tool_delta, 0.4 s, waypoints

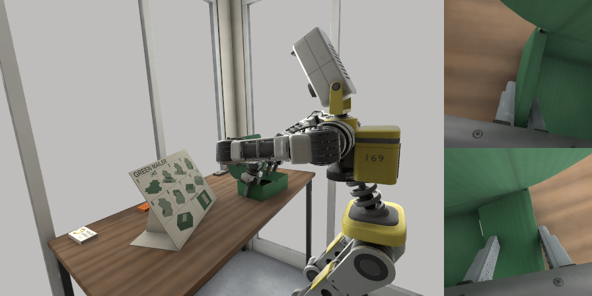R 254 361 1162, -25 94 24, 73 1 69, 55. L 102 416 1021, -23 94 24, 73 0 68, 9. Base. Camera 438, -1 17 99, 100 7 0

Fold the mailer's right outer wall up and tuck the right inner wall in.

R489513532491500500490 L499502503500501501498 B500500500
